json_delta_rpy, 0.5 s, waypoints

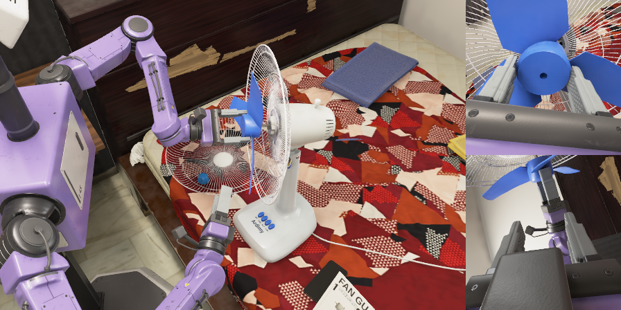R 462 -60 446, 32 93 17, -30 27 -91, 56. L 549 151 477, 99 4 -16, -5 -86 -51, 67. Base. Camera 453 -767 1361, 4 68 -73, 99 -13 -6

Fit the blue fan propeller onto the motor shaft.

{"right": {"position": {"x": -0.1, "y": -0.1, "z": 0.1}, "rotation": {"roll": -0.6, "pitch": 0.2, "yaw": 0.0}}, "left": {"position": {"x": 0.1, "y": 0.9, "z": 0.3}, "rotation": {"roll": 18.8, "pitch": 0.5, "yaw": -2.8}, "grip": 0.61}}
